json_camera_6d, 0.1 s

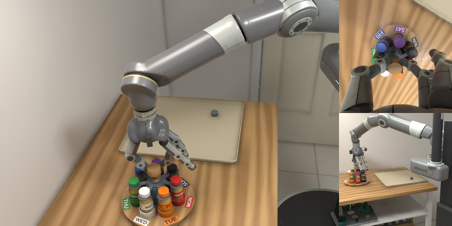R -46 148 1074, 9 81 58, 99 -14 4, 23, tips 0 -25 174, 30 95 176, 0 21 177, -30 108 170. Camera 864, -8 -82 -57
{"arm": {"position": [-0.046, 0.148, 1.074], "rotation": [-0.116, -0.569, 0.814, 0.989, -0.139, 0.044], "gripper": 0.023, "thumb": [0.000, -0.025, 0.174], "index": [0.030, 0.095, 0.176], "middle": [0.000, 0.021, 0.177], "ring": [-0.030, 0.108, 0.170]}}

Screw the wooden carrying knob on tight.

{"arm": {"position": [-0.045, 0.153, 1.064], "rotation": [-0.115, -0.561, 0.820, 0.990, -0.137, 0.046], "gripper": 0.008, "thumb": [0.000, -0.007, 0.167], "index": [0.030, 0.095, 0.176], "middle": [0.000, -0.008, 0.163], "ring": [-0.030, 0.108, 0.169]}}
